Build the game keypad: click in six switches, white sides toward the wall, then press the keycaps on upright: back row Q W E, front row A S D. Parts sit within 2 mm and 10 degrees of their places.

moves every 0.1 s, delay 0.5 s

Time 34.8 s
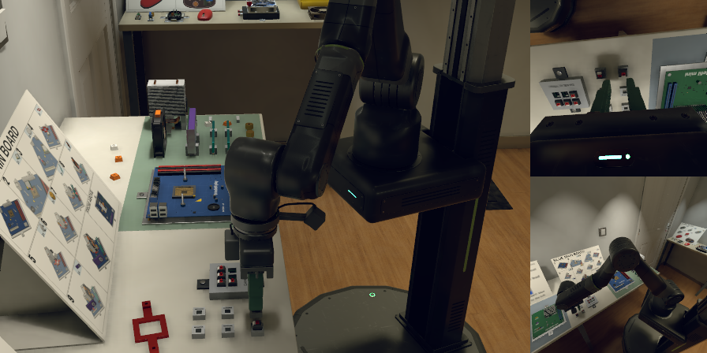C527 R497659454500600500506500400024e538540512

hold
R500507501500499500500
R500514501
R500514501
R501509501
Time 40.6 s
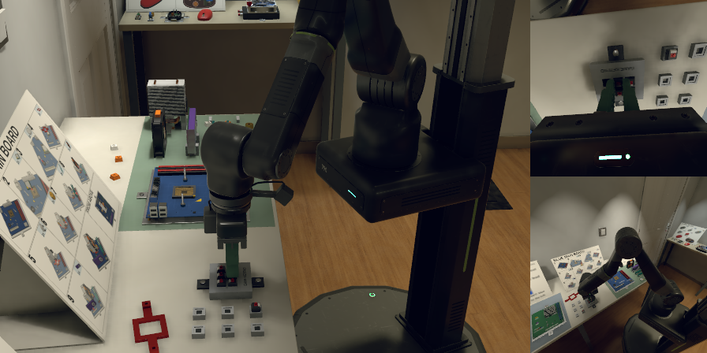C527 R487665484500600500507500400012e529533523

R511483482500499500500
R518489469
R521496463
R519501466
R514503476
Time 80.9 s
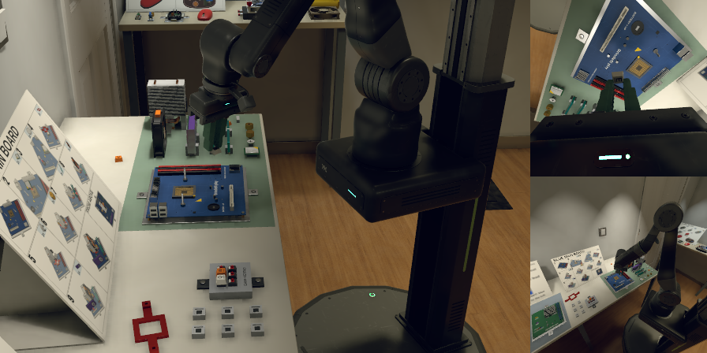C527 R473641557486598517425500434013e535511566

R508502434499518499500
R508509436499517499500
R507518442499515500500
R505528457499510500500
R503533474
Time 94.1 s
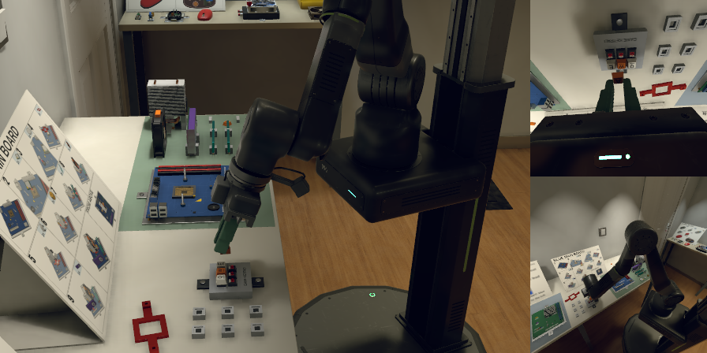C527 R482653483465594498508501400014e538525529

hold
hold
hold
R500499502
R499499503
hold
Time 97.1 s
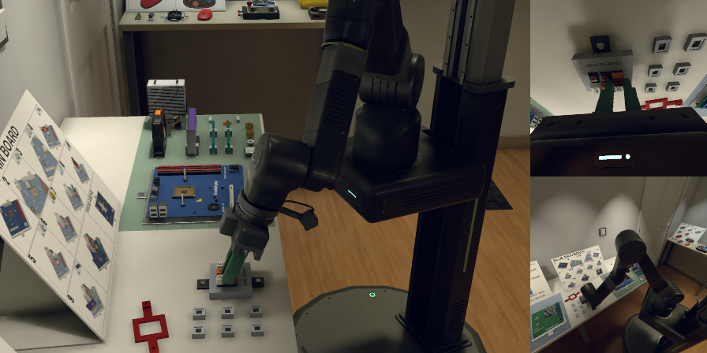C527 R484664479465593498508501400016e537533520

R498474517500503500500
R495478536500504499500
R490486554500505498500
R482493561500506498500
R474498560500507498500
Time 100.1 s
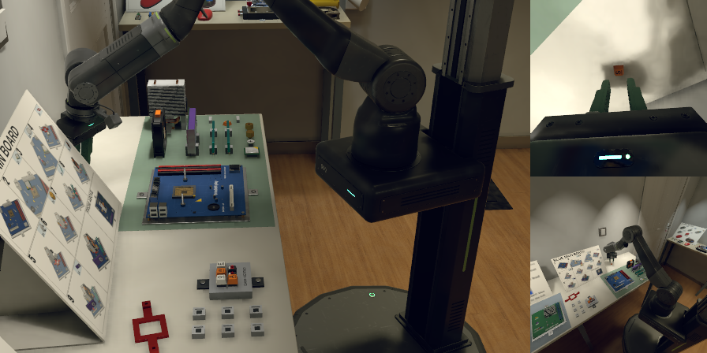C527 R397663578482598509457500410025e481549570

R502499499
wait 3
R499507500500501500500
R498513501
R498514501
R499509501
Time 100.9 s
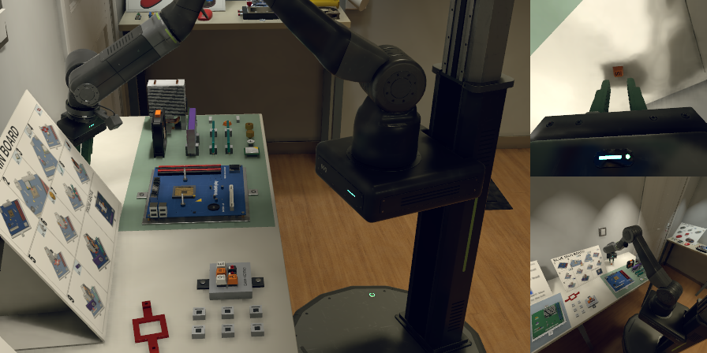C527 R397663578481598509457500410025e481548570

R500506501
hold
R501500500
R501499500500500501497
hold
R501499500500500500500
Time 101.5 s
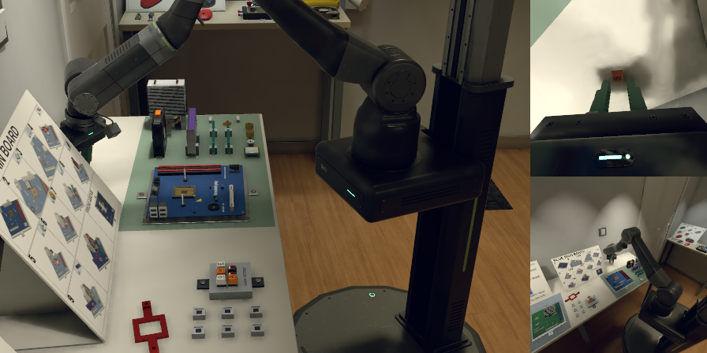C527 R396669578482598509456500410025e478552570

R501499499500500500497
hold
R501499500500500500497
hold
R501499500500500500497
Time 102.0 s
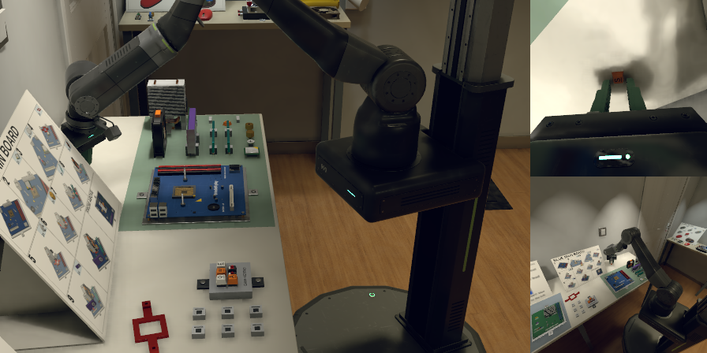C527 R396669579481598509456500410022e478552570

hold
R501499500500500500497
hold
hold
hold
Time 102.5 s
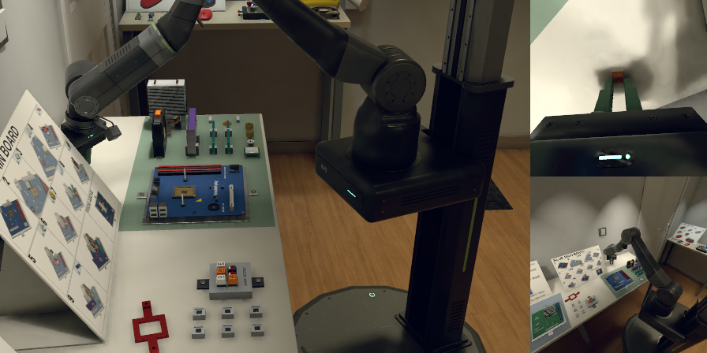C527 R396669579481598509456500410016e478553570

hold
R502495499
R503489498
R507479495500496500500
R512472491500491500500
R522467479500484500500
R533468468500479500500
R540474459500475500500
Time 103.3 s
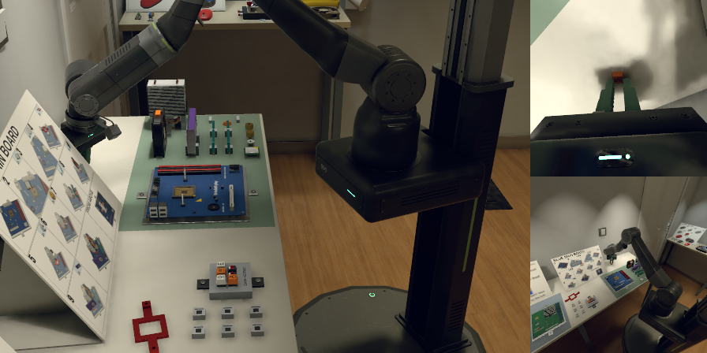C527 R396668578481598509456500410013e479552570

R543484455500473500500
R543492453500470500500
R544497453500468500500
R544499453500468500500
R544499453500467499500
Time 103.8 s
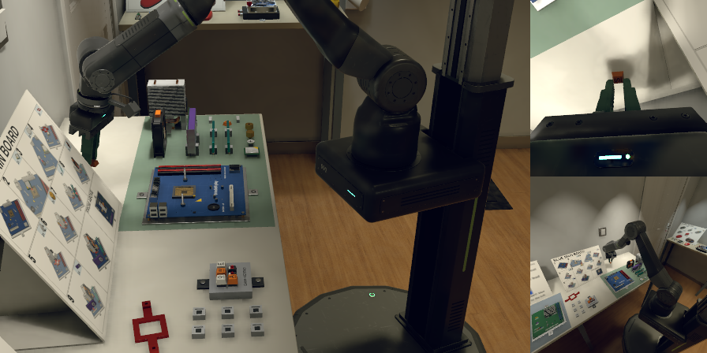C527 R410652566479598503486500401013e493536566

R544499453500466499500
R543499453500466500500
R543499453499466500500
R544500453499466499500
R544500453500467499500
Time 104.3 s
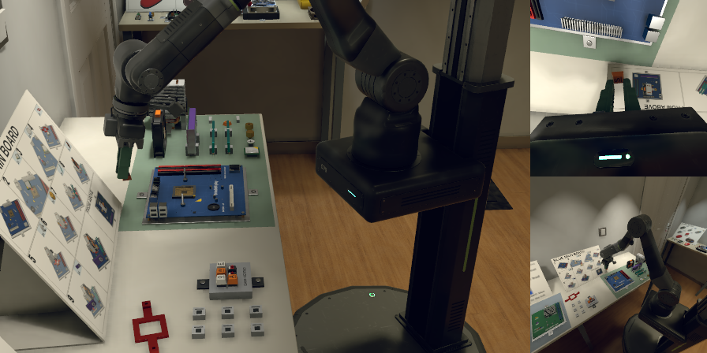C527 R433650541481598492542501409013e508527558

R543499453500469499500
R543500453499470499500
R543501453499472500500
R543502453500475500500
R542504455500478499500
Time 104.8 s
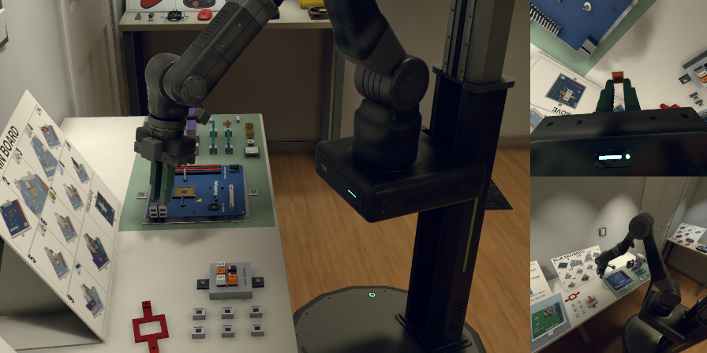C527 R456651516489598482587501451013e519523549

R536509461499484499500
R528512470499491500500
R518512482500496500500
R509510492
R503505498
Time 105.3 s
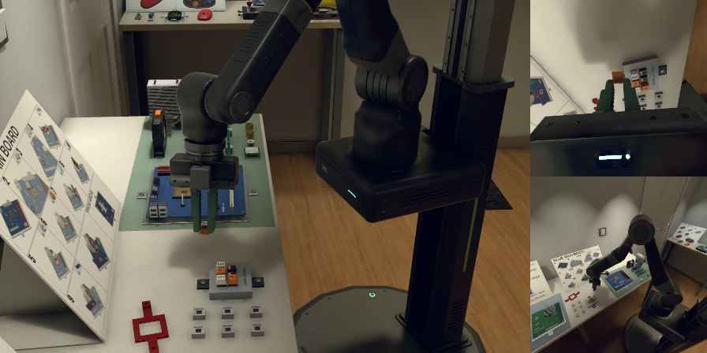C527 R476651493498598480600501494013e527523541

hold
R500499501499500500500
hold
hold
hold
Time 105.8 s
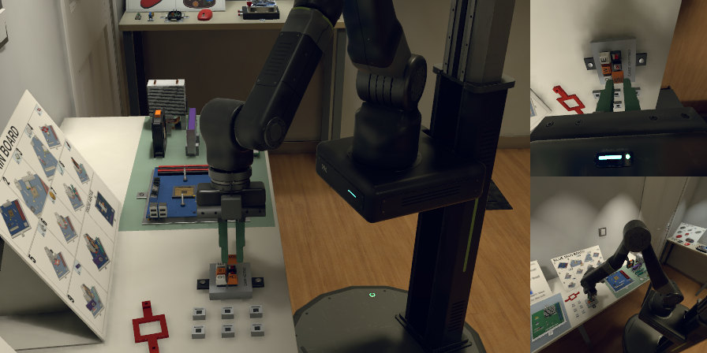C527 R487657481501598480600500507013e530527531

hold
R500499502
hold
R500500502
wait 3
R501505501
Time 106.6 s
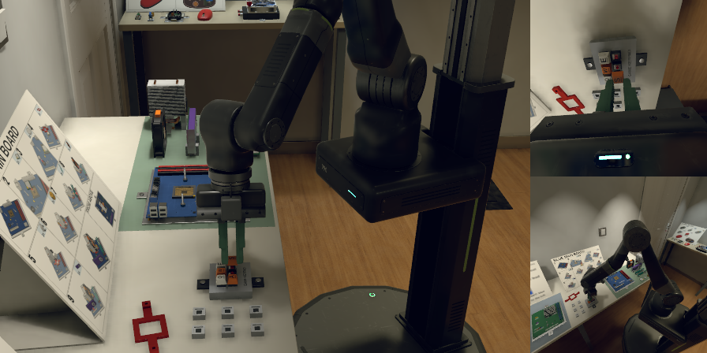C527 R487657481501598479600500507013e530527531

R501511501
R500512501
R500508501
R500505501
R501503501500500500505
R501501501
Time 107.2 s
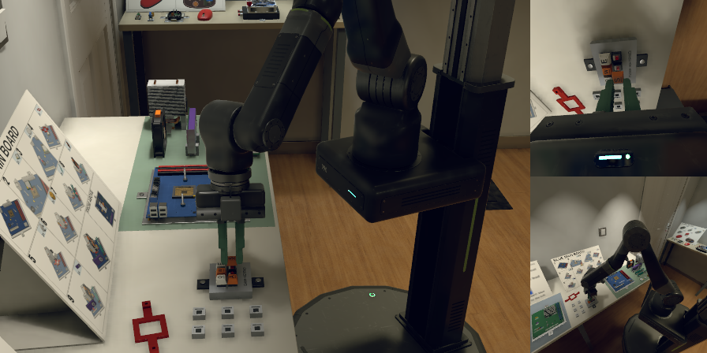C527 R487659482501598479600500507013e529528530

hold
hold
hold
R500497501
R500495501500500500497
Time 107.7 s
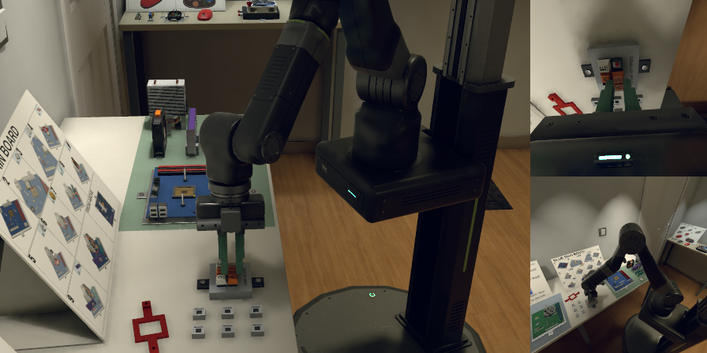C527 R487663481501598479600500507013e528530528

R500495501
hold
R501499501500500500497
hold
R501499502500500500497
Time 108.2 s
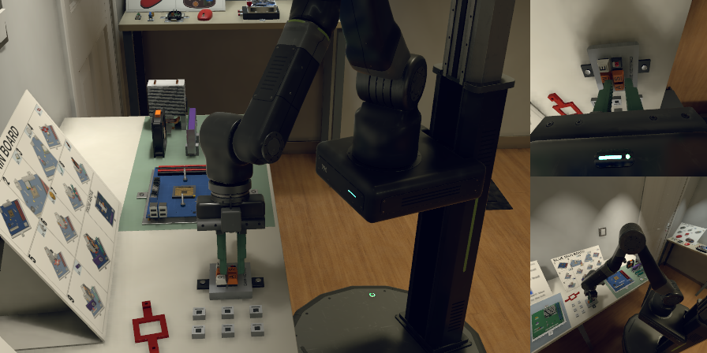C527 R487663481501598479600500507018e528530528

hold
R500499501499500500497
hold
R500499501500500500497
R501500501
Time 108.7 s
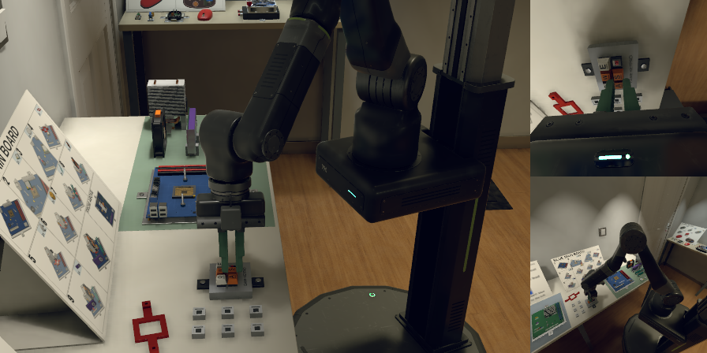C527 R487662481502598480600500507009e528529529

R501503501
R501506501
R500508501
R501510500
R501510500
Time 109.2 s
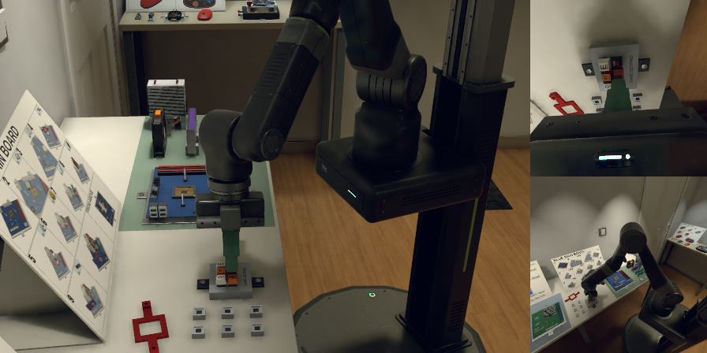C527 R486662482502598479600500507000e528529529

hold
hold
R500499501
R500490503500500500526
R500481511500501500500
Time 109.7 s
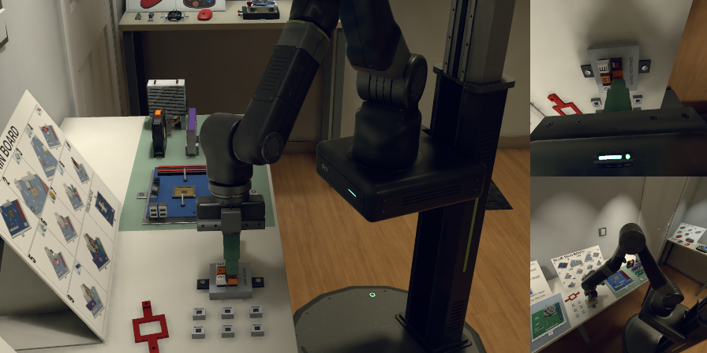C527 R487663482501598479600500507000e528530528

R500477523499502500500
R498480541499504500500
R497485556500505500500
R497490563500505500500
R496494564500506500500
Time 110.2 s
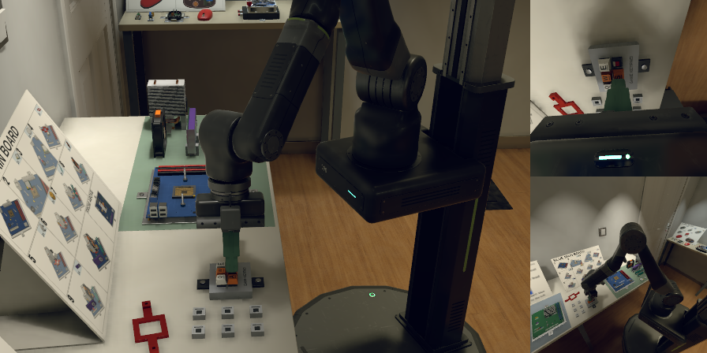C527 R486661482501598480600500507000e528529529

R496497565501507500500
R496498565501507500500
R497499565501507500500
R497500564500507500500
R496500564500508500500
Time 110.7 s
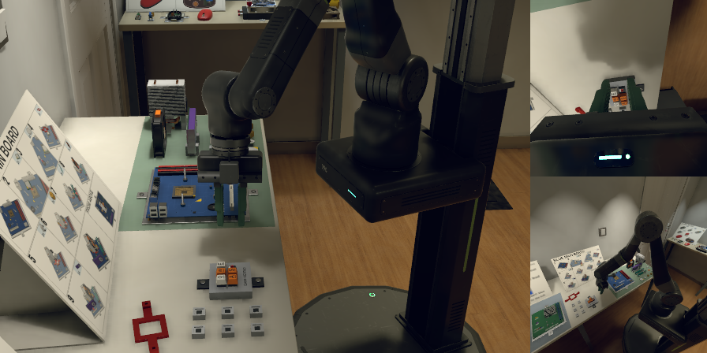C527 R485653511500598479600500498026e530518548

R496500565501508500500
R496500565501508500500
R497500565501508500500
R496500564501508501500
R496500564501508501500
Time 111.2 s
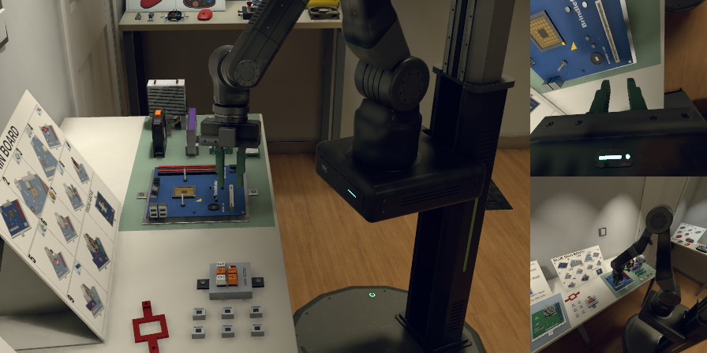C527 R483652541497598478599500486026e529514562

R496500565501508500500
R496500565501508500500
R496500565501508500500
R496500564501508500500
R496500564501507500500
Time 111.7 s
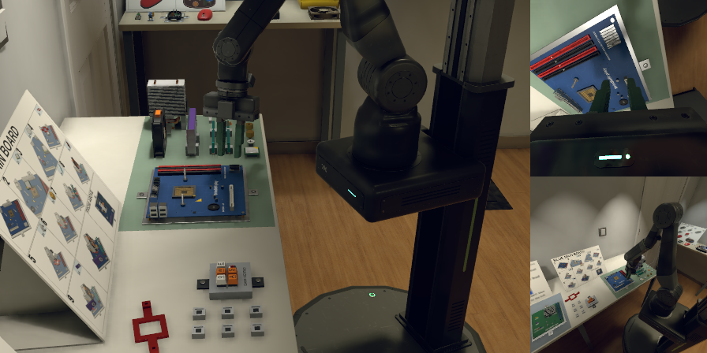C527 R480652575494598479596500471026e527512578

R496501565501506500500
R495502565501506499500
R495503564501506499500
R495506563501506500500
R495510561501505500500
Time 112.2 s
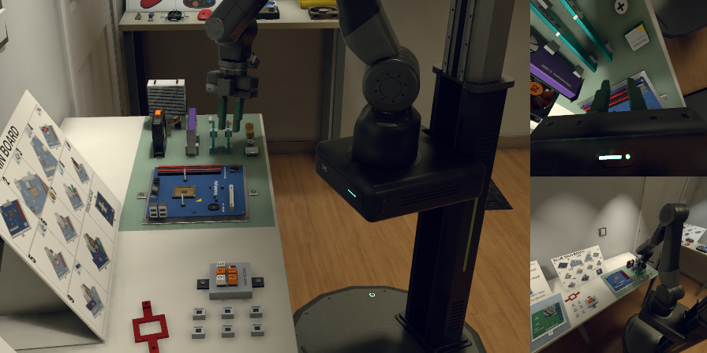C527 R478652612491598480590500457026e523515598

R495515551501503500500
R495519538
R496517521501501500500
R498513508
R500507501
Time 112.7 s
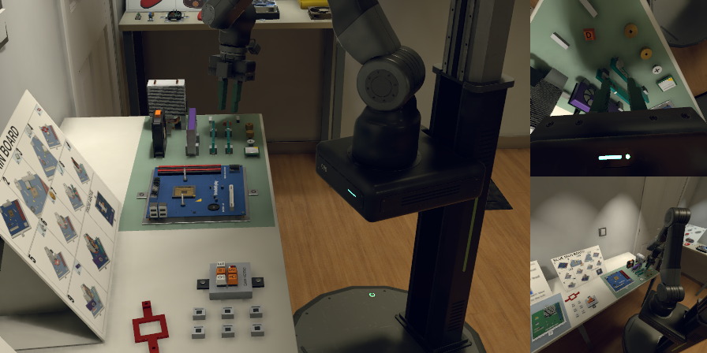C527 R476654643489598481586499448026e519519613

R500502500
hold
hold
hold
hold
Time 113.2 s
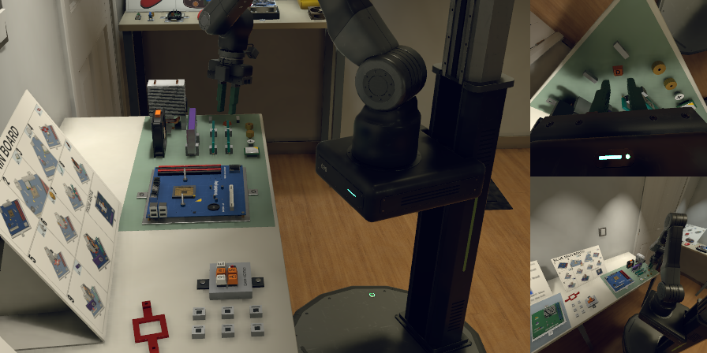C527 R474663657489598482584499446026e512528625

hold
R501500498
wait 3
R499507498
R499513497
R499514496500499500500
R499510497
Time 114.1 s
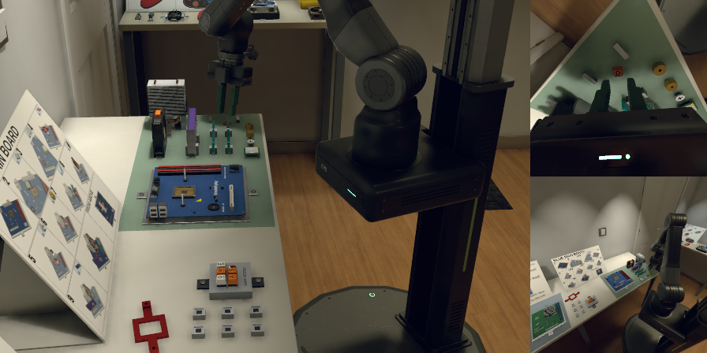C527 R474663656489598482584500446026e512528625

R500506498
R500503499
hold
hold
R501499499500500500497
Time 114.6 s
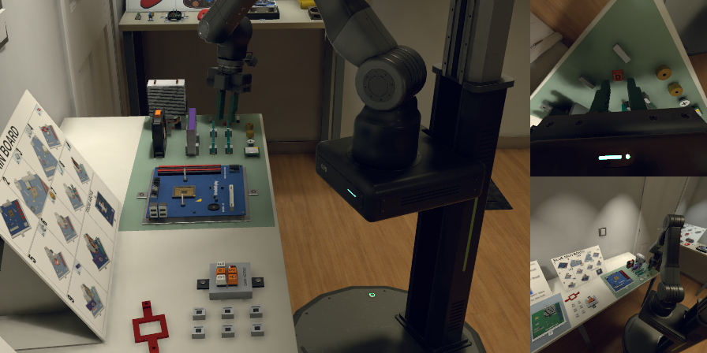C527 R473668656489598482585500447026e509531626

hold
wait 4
R500500499500500500497
hold
R501499499500500500497
R501499500
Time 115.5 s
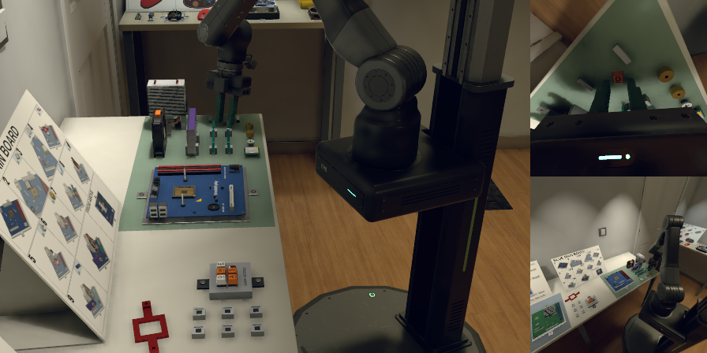C527 R473669655489598482585500447026e508532627

R501499500500500501497
hold
R501499499500500500497
hold
hold
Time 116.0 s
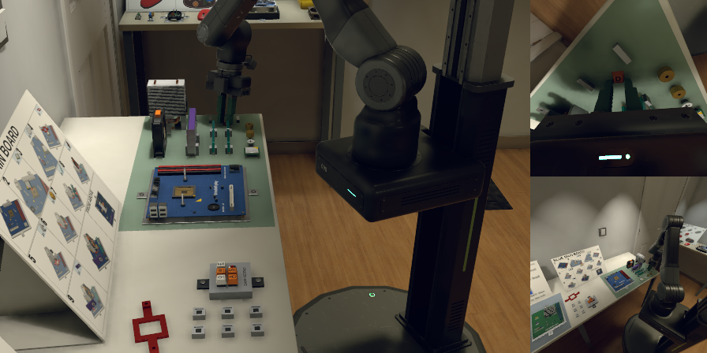C527 R473669655489598482585499447017e508532627

hold
R501495500
R502489501
R503479499500497500500
R504472492500493500500
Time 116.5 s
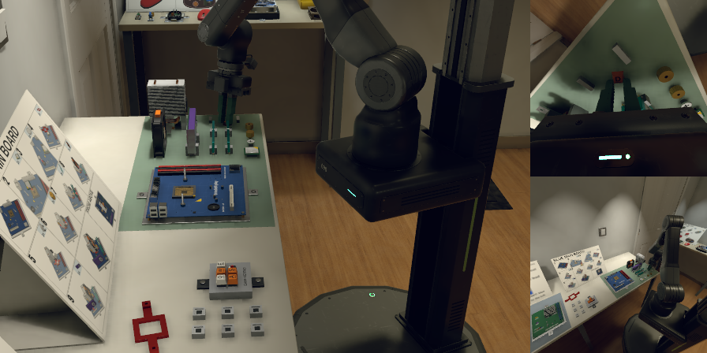C527 R473669655489598482585500447013e508532627

R506468474500488500500
R508470456500484500500
R508477445500480500500
R507485440500478500500
R506492438500477500500
R506496437500477500500
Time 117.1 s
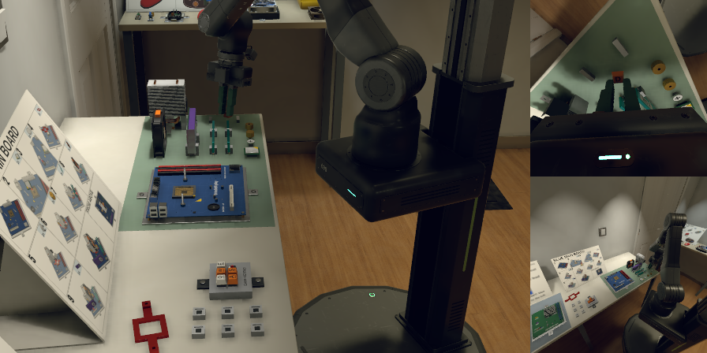C527 R474660653490598481588500453013e515524620

R505498437499475500500
R505499437499474500500
R505500437499473500500
R506500437500473500500
R505500437500472500500
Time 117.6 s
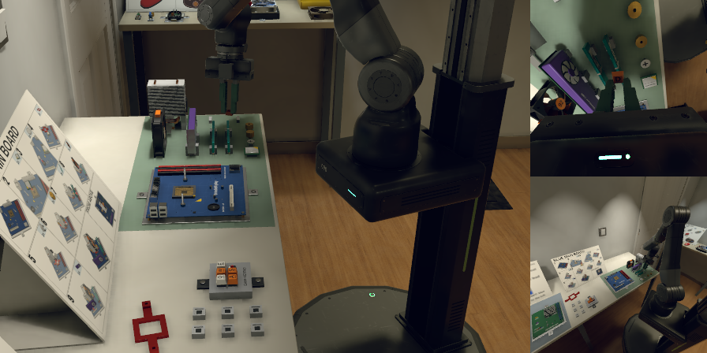C527 R478651623498598480599500489013e521516601

R505499437499472500500
R505500437499472500500
R505500437499472500500
R505500437499472500500
R505500437499473500500
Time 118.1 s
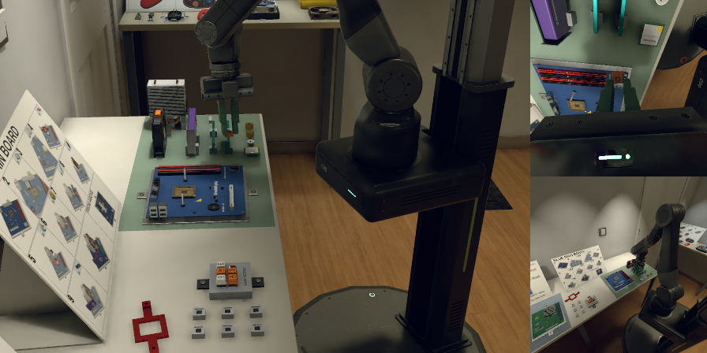C527 R480650594507598481595500532013e523514587

R505500437499474500500
R505500437499474500500
R505500437499475500500
R505500436499477500500
R505501437499478500500
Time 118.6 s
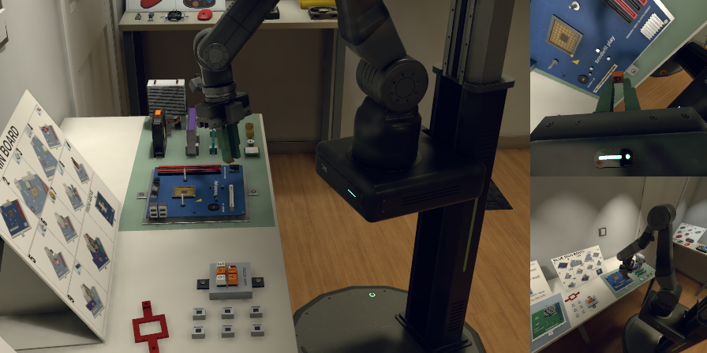C527 R483650557516598488563499578013e524515567

R505502437499479500500
R504504438499481500500
R504506440499484499500
R504509448499489499500
R504511459499495500500
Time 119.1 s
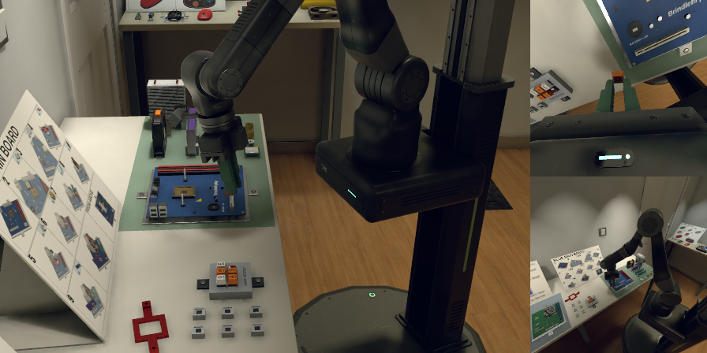C527 R486650524520598496522499598013e526520548

R503511475
R501510489499500500500
R500506497
hold
hold
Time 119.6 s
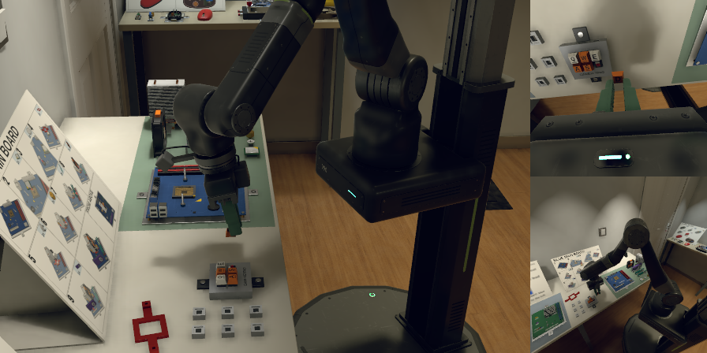C527 R488654494521598502494499600013e526529531

hold
hold
hold
R500499502
hold
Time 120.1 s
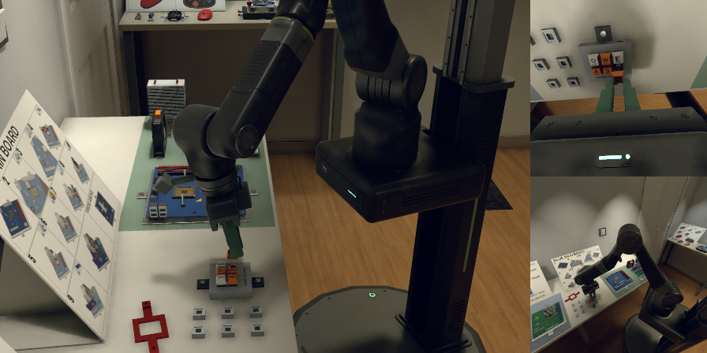C527 R489657489521598501493500600013e525531528

R500499502
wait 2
R501506501
R501513502
R501513502
R501508501
R501505501
R501503501500499500505
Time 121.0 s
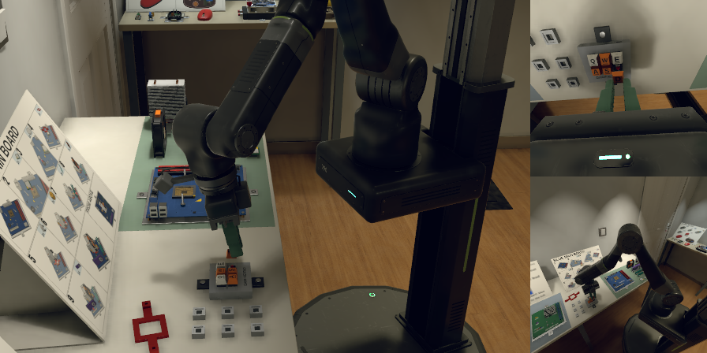C527 R488657489521598501493500600013e525532528

R500501501
R500500501
hold
hold
hold
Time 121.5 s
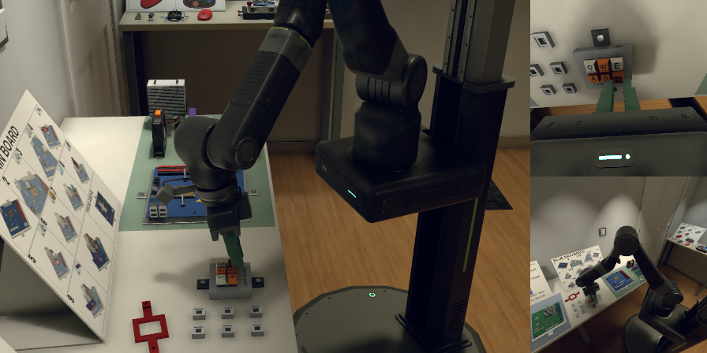C527 R489663489521598501493500600013e523534526

hold
hold
hold
R501497500
R501494501500500501497
R500495501
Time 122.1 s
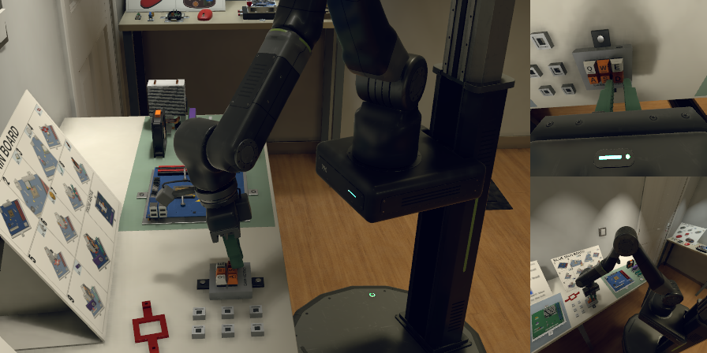C527 R489663489521598501493500600018e523534526

R500498501500500500500
hold
R501499501500500500497
hold
R501499501500500500497
hold
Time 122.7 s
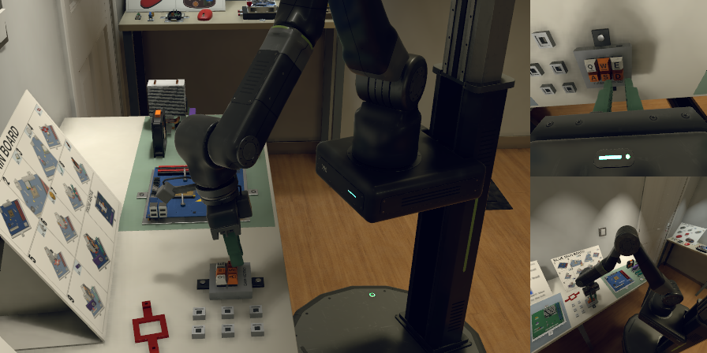C527 R489662489520598502493500600018e524534526

R500499501500500500497
hold
R500500501
R500503501
R501506501
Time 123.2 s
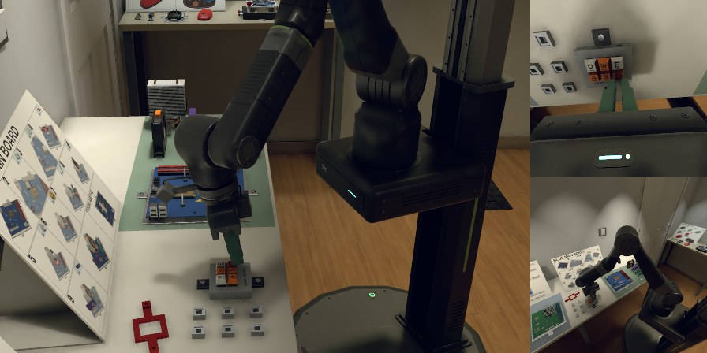C527 R489662489521598502493500600008e524534526

R501508501
R502510502
hold
R502509502
hold
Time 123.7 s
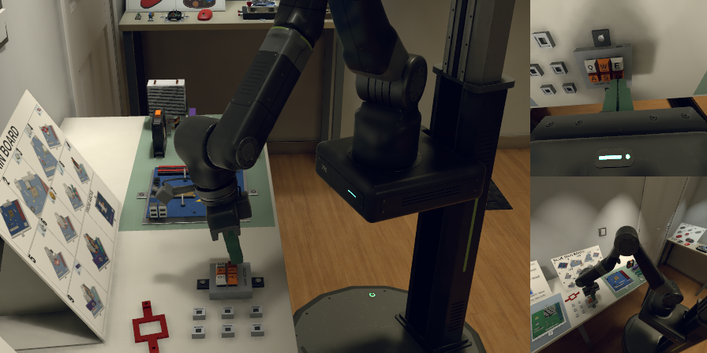C527 R489662489521598502493500600001e523534526

hold
R501499502
R501489502500500499540
R501481501500500499540
R501475501500500500540
R500468501500500500540
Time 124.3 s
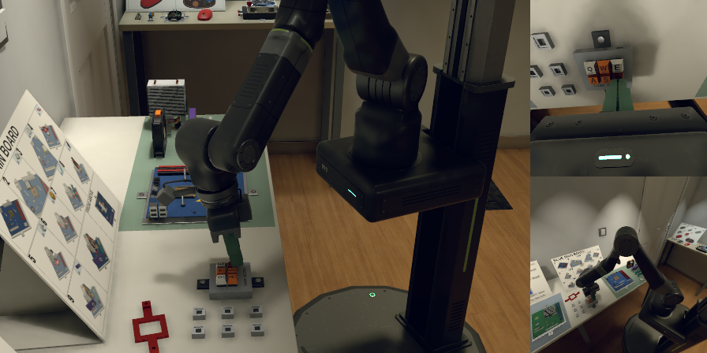C527 R489663489520598501493500600001e523535525

R499462501500500500540
R499464501500500500529
R499470501
R499479501
R500487501
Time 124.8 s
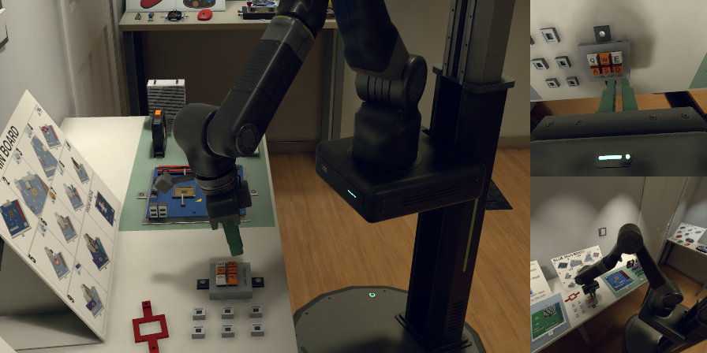C527 R489655489521598502493500600020e525531528

R500494501
hold
hold
hold
hold
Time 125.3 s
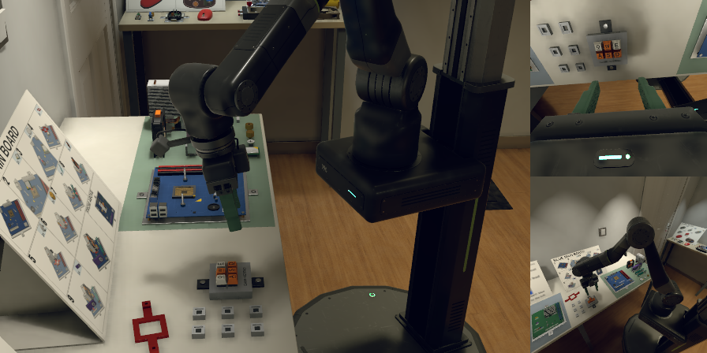C527 R488640489521598502493500600059e530524536

hold
hold
hold
R501499501
hold
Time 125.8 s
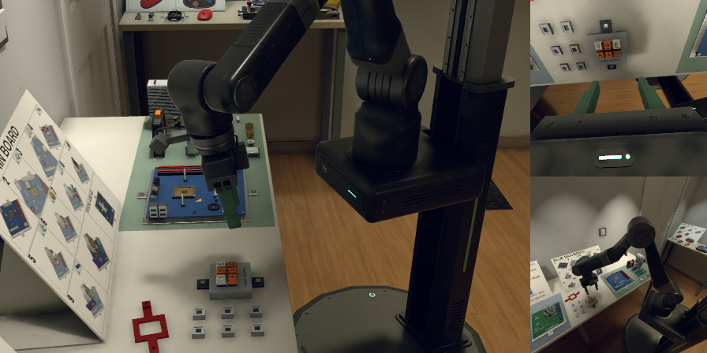C527 R488639489521598502493500600059e530524536

hold
hold
hold
hold
hold
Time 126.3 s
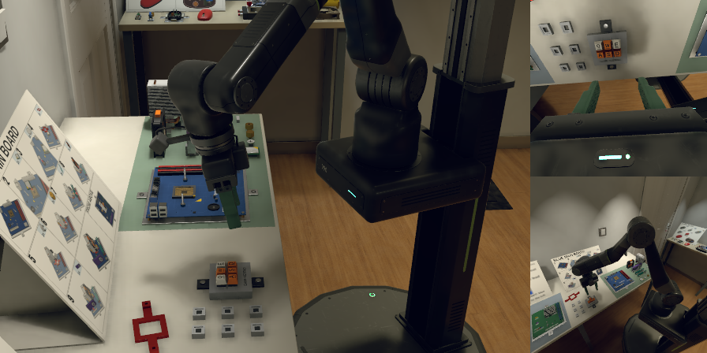C527 R488639489521598502493500600059e530524536

done
